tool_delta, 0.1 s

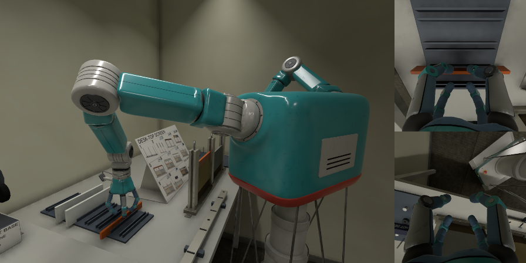R 313 329 1103, 0 100 0, -76 0 -65, 49, tips 0 -31 123, 32 0 123, 0 31 123, -31 0 123. L -247 423 679, 1 100 0, -39 0 92, 38, tips 0 25 123, 25 0 123, 0 -26 123, -26 0 123. Base. Camera 477, 1 19 98, 100 -3 0

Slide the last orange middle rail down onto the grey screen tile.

R500500500500500500499t500500500i500500500m500500500r500500500 L500500512500500500499t500500500i500500500m500500500r500500500 B500500500
